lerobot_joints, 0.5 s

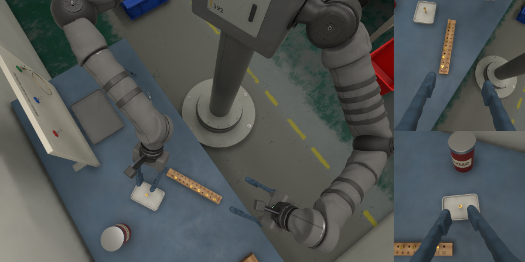R joints 95 9 -114 89 -140 66 64, 643 57 107, 56 14 -82, 24 -97 0, 32. L joints 29 57 -17 98 -124 114 -99, 492 334 133, 5 -57 -82, -100 -9 1, 90. Camera 576 207 924, -21 -14 -97, -59 81 1
{"right_j1.pos": 95.4, "right_j2.pos": 9.1, "right_j3.pos": -114.1, "right_j4.pos": 88.9, "right_j5.pos": -139.8, "right_j6.pos": 65.5, "right_j7.pos": 64.5, "right_grip.pos": 26, "left_j1.pos": 28.7, "left_j2.pos": 56.8, "left_j3.pos": -16.8, "left_j4.pos": 98.5, "left_j5.pos": -123.5, "left_j6.pos": 114.3, "left_j7.pos": -99.0, "left_grip.pos": 72}

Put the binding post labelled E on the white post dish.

{"right_j1.pos": 101.9, "right_j2.pos": 11.4, "right_j3.pos": -113.2, "right_j4.pos": 96.3, "right_j5.pos": -136.4, "right_j6.pos": 69.4, "right_j7.pos": 64.5, "right_grip.pos": 73, "left_j1.pos": 28.7, "left_j2.pos": 56.8, "left_j3.pos": -16.8, "left_j4.pos": 98.5, "left_j5.pos": -123.6, "left_j6.pos": 114.4, "left_j7.pos": -98.9, "left_grip.pos": 72}
